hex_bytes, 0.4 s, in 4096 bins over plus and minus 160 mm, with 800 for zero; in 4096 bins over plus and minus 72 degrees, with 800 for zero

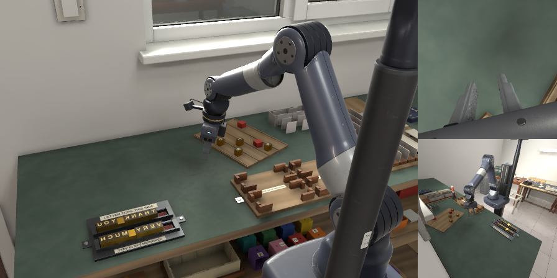R -1 644 1021, -16 99 2, 16 0 99, 31. Base. Camera 728, 1 50 86, 100 -1 0

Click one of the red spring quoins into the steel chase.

699D947D67A588D9B2B7D800800800
